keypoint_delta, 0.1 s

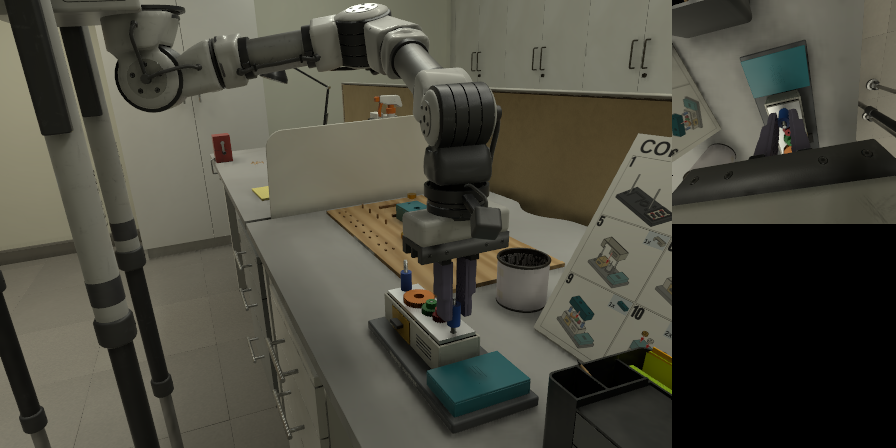R 122 284 497, 0 100 -1, -95 0 -32, 15. Base. Camera 382, -2 32 95, 100 7 0

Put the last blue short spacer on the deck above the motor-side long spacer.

R500504500496500499504500501 B500500500
